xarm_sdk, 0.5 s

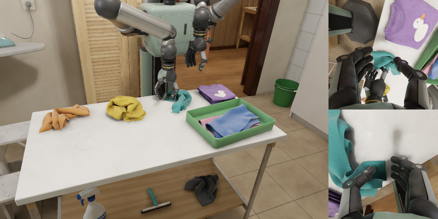R 361 -143 821, -1 0 -100, -64 -77 1, 35, tips 0 -27 145, 23 25 146, 0 26 147, -23 25 146. L 351 21 959, -1 0 -100, 98 19 -1, 48, tips 0 34 145, 23 -33 147, 0 -32 146, -23 -32 147. Base. Camera 1327 -592 1374, -78 36 -51, 40 92 3
right.set_servo_cartesian([361.2, -142.5, 820.8, 179.4, 0.3, -39.7])
right.set_gripper_position(239)
right.move_thumb(0.0, -27.2, 144.9)
right.move_index(23.0, 25.2, 146.4)
right.move_middle(0.0, 25.9, 147.1)
right.move_ring(-23.0, 25.3, 146.3)
left.set_servo_cartesian([350.5, 21.0, 958.5, -179.6, 0.2, 101.1])
left.set_gripper_position(327)
left.move_thumb(0.0, 34.2, 145.1)
left.move_index(23.0, -32.5, 146.6)
left.move_middle(0.0, -32.0, 146.4)
left.move_ring(-23.0, -32.0, 146.7)
base.move(0.0, 0.0, 0.0)

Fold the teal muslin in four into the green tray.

right.set_servo_cartesian([361.0, -142.7, 816.6, 179.4, 0.3, -39.7])
right.set_gripper_position(238)
right.move_thumb(0.0, -27.6, 145.1)
right.move_index(23.0, 25.0, 146.5)
right.move_middle(0.0, 25.8, 147.2)
right.move_ring(-23.0, 25.4, 146.2)
left.set_gripper_position(326)
left.move_thumb(0.0, 34.5, 145.0)
left.move_index(23.0, -32.2, 146.5)
left.move_middle(0.0, -31.7, 146.4)
left.move_ring(-23.0, -31.7, 146.7)
base.move(0.0, 0.2, 0.0)
